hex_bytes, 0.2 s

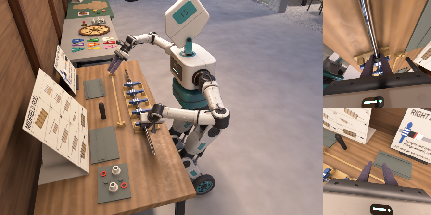R -377 813 1580, -59 71 -38, -54 0 84, 40. L -111 938 1112, -31 80 51, -95 -21 -25, 25. Base. Camera 994, -1 59 81, 100 2 0

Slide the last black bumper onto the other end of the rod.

800800800800800800AFB7B07FD83D800800800D77800800800
